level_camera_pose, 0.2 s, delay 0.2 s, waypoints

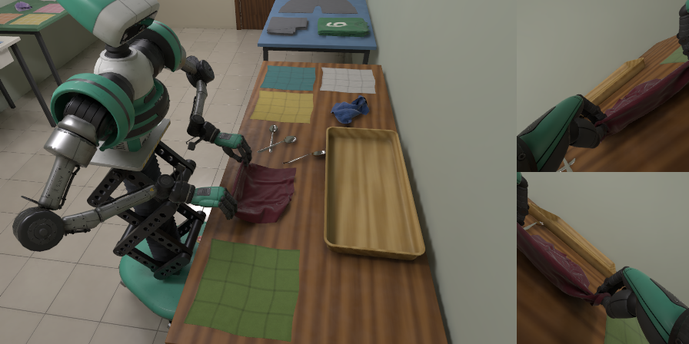R -118 826 756, 48 88 -1, 88 -48 -1, 0, tips 15 55 118, 24 53 125, 4 55 124, -12 49 122, -27 51 109. L -81 826 993, 45 88 -14, -84 47 26, 0, tips 14 -50 120, 23 -57 126, 4 -56 126, -12 -48 121, -28 -50 109. Base. Camera 1680, -2 66 75, 100 3 0
R470706439548588499588452499000t500500500i500500500m500500500r500500500l500500500 L480706498545588486416547526000t500500500i500500500m500500500r500500500l500500500 B500500500

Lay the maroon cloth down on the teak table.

R462711440544590500590456499000t505519487i495481491m501491495r500501500l500501500 L472711500542590488414544527000t505476485i497524489m501512494l500499500
